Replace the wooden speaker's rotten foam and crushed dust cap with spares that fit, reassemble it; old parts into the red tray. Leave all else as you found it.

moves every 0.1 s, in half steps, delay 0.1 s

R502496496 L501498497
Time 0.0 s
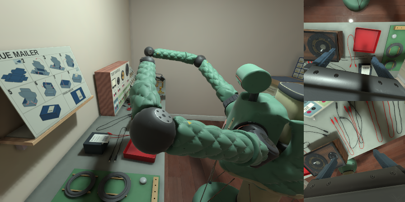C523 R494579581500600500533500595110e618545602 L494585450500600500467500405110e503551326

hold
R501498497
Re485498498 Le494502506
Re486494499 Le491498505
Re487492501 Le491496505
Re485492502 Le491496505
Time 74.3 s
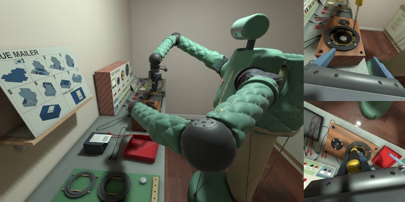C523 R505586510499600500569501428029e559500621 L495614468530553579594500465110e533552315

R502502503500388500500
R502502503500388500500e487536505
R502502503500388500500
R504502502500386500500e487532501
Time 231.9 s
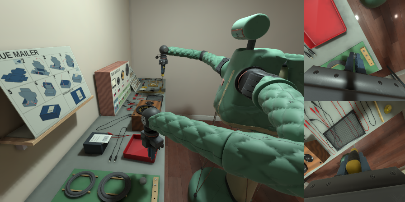C523 R529577620500600499547501588029e646540665 L501631376500600500564500423007e584547283

L516530402
L513546425
L509560448
L503552470
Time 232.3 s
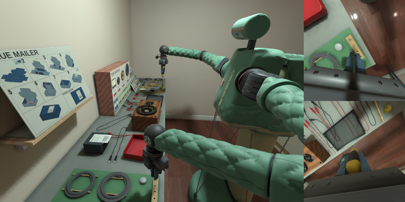C523 R529577620500600499547501588029e646540665 L504638359500600500564500423007e596550279

L503532489
L503514498
hold
hold
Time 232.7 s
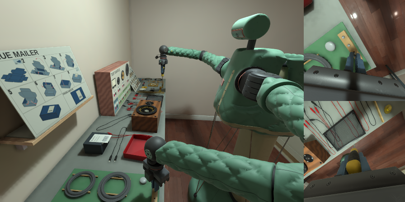C523 R529577620500600499547501588029e646540665 L504646355500600500564500423007e597551279

hold
L502498499
hold
L501498502
L501498502
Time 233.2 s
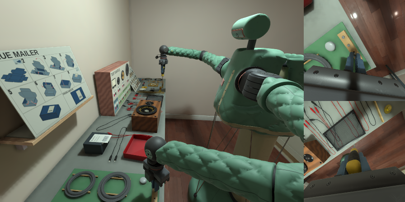C523 R529577620500600499547501588029e646540665 L504646355500600500564500423007e597551279

hold
hold
L502500499
L502504499
L502506499
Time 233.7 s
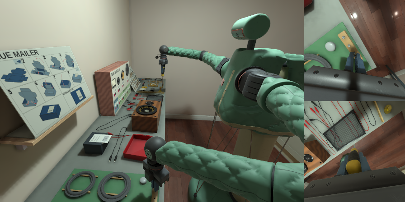C523 R529577620500600499547501588029e646540665 L504647355500600500564500423007e596551279

L502508499
L503508501
L503508501501500502500
L502508499
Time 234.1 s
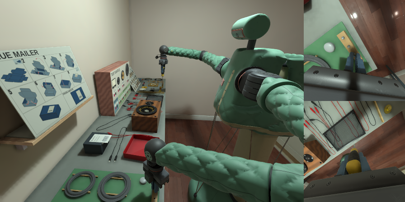C523 R529577620500600499547501588029e646540665 L504649355500600500564500423007e596551279

L502508499
L500508500
hold
L503500501500500500510
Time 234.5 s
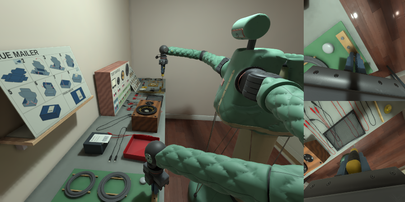C523 R529577620500600499547501588029e646540665 L504651355500600500564500423007e595552279

hold
hold
hold
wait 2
L500484500
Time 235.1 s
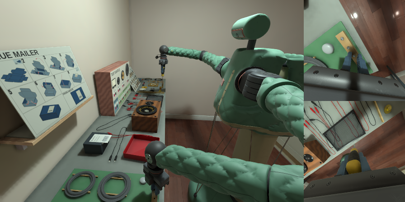C523 R529577620500600499547501588029e646540665 L504652355500600500564500423017e595552279

L501468502
L502446508
L503430521
L502438555
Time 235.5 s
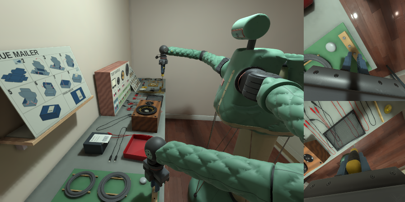C523 R529577620500600499547501588029e646540665 L504643356500600500564500423017e597551279

Re492496498 L503456587e431482520
L502468601
L501468608
L503470607
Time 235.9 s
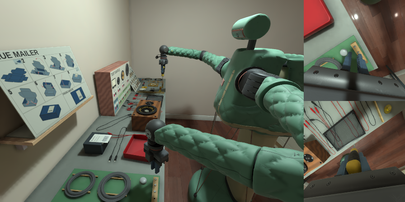C523 R529577620500600499547501588029e646540665 L504635372500600500564500423017e587548282

L505472602e404474543
L505470602
L504470605
L504472605
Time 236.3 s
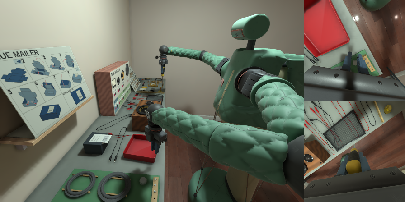C523 R529577620500600499547501588029e646540665 L504628398500600500564500423017e562542293

L503472603e401478568
L501472604e400474575
L502472601e405476579
L503470603e409478582
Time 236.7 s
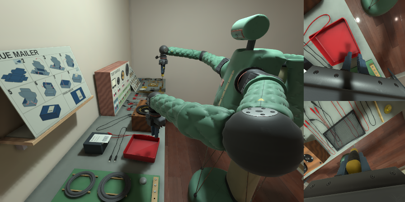C523 R529577621500600499547501588029e646540665 L504623419500600500564500423017e547538303

L504474600e416482582
L504476600e419482590
L503478603e420482596
L503484603e425488600
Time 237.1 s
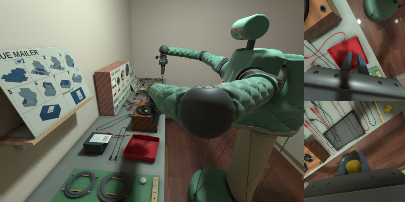C523 R529577621500600499547501588029e646540665 L505617445500600500564500423017e524532327

L502490606e428492606
L502496606
L502498606
L504500605
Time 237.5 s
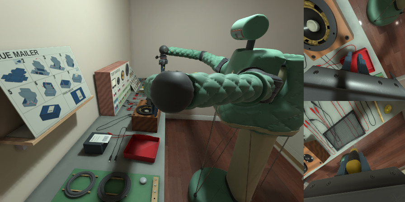C523 R529577621500600499547501588029e646540665 L505616469500600500564500423017e510530349

L504500605e449506614
L503500603e456502614
L502500601e463502610
L503502598
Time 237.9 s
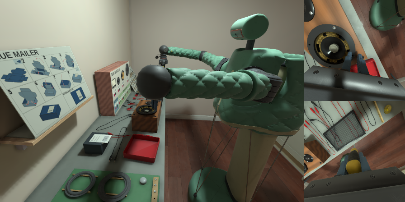C523 R529577621500600499547501588029e646540665 L505616492500600500564500423017e501530373

L503500584
L503498561
L503498536
L503498512
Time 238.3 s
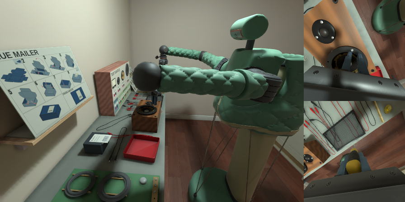C523 R529577621500600499547501588029e646540665 L505617509500600500564500423017e497531387

hold
L501496497
hold
hold
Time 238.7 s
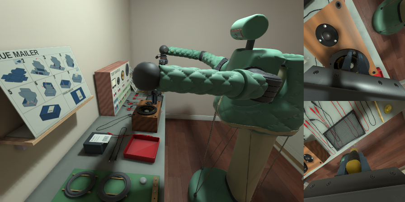C523 R529577620500600499547501588029e646540665 L505617510500600500564500423017e497531388

hold
hold
L502496496
hold
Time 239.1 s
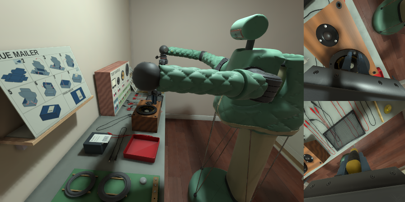C523 R529577621500600499547501588029e646540665 L505617511500600500564500423017e497531388

hold
hold
L502508496
L502518496
L502522496
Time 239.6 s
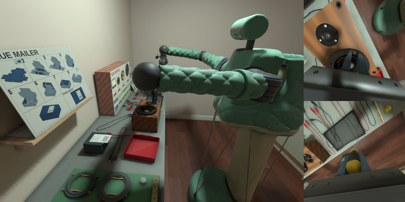C523 R529577621500600499547501588029e646540665 L505618510500600500564500423017e497533388

L502520496
hold
hold
L502498499500500500483
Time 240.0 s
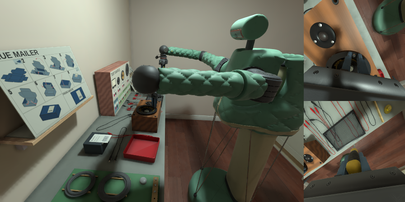C523 R529577621500600499547501588029e646540665 L505622510500600500564500423017e497534388

L502498499
hold
hold
hold
L502494496
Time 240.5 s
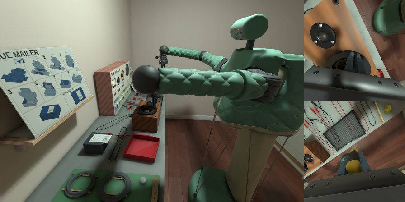C523 R529577621500600499547501588029e646540665 L505622510500600500564500423007e497534388

L502492496
hold
hold
L502496499
hold
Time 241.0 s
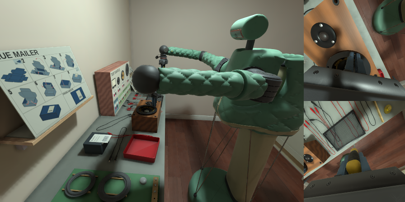C523 R529577621500600499547501588029e646540665 L505621510500600500564500423007e497534388

hold
hold
L502486496
L503472494
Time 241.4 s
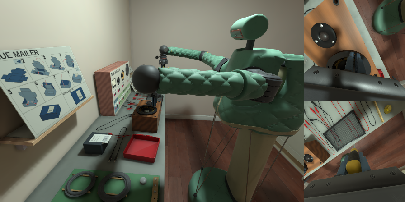C523 R529577621500600499547501588029e646540665 L505621510500600500564500423007e497534388

L502462480e505480488
L502458460
L500470426
L501488400
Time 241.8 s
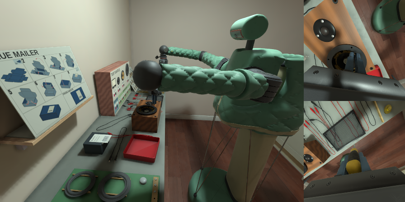C523 R529577621500600499547501588029e646540665 L505613501500600500564500423007e500529378

L499498389e528502407
L499498392e533500406
L500496393e537504406
L502498394e542508403
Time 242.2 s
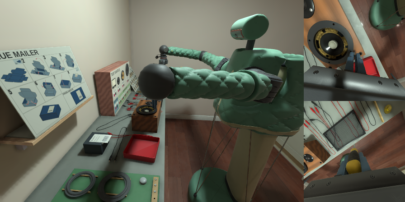C523 R529577620500600499547501588029e646540665 L505613481500600501564501423007e506528360

L500500391e549508406
L500502391e553514408
L500502391e559512407
L499506389e563516409
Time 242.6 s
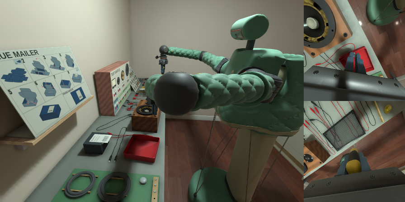C523 R529577621500600499547501588029e646540665 L505613457500600500564500423007e517530337

L500512391e566520415
L500514391e571520416
L501518392e572522425
L500520393e576524425
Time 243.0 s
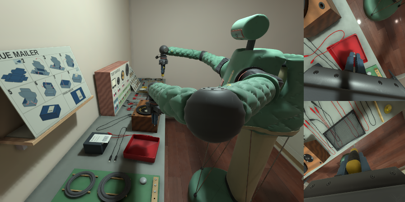C523 R529577620500600499547501588029e646540665 L504617433500600500564500423007e534533316

L500522393e577524434
L501522395e579526437
L500520393e583524439
L500522391e584522446
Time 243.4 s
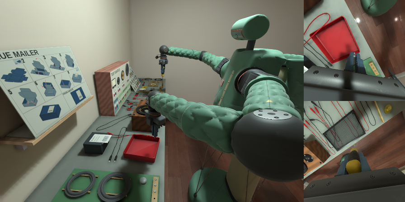C523 R529577621500600499547501588029e646540665 L504622410500600500564500423007e553539299

L500522393e581520452
Re486496499 L502520397
L502520397
L499522396
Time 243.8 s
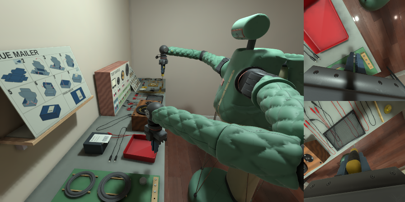C523 R529577620500600499547501588029e646540665 L504627387500600500564500423007e573544287

L499520396
L502522397
L500524393
L499528401
